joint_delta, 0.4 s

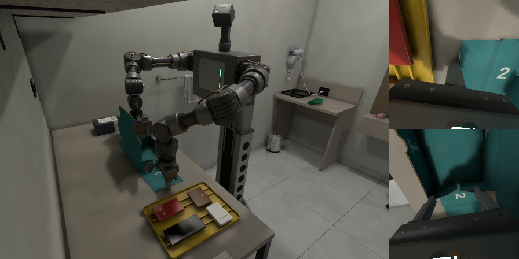R joints 93 15 -112 93 -69 3 77, 516 -129 80, -2 0 -100, 100 2 -2, 91. L joints 86 29 -115 86 -63 -2 -43, 544 258 12, 0 0 -100, -18 -98 0, 0. Torso joints 814. Base. Camera 867 902 633, -52 -74 -43, -82 57 2

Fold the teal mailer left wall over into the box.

R491500496489508498492501 L479592530628611374503501 T499 B500500500
